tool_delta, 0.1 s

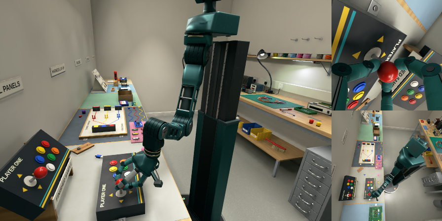R -143 457 499, -72 67 -19, -65 -74 -17, 28, tips 0 -21 151, 20 11 151, -20 11 152. Base. Camera 553, 1 33 94, 100 -4 0

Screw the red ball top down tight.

R502501501501462537485t500509496i486492493m514492493 B500500500
